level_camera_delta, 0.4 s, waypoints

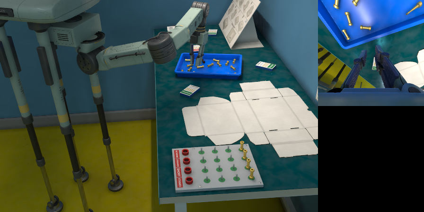R 128 736 1572, -11 99 -10, 84 4 -55, 22. Base. Camera 839, -3 53 85, 100 7 0

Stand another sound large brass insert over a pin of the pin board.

R484532610478485507500
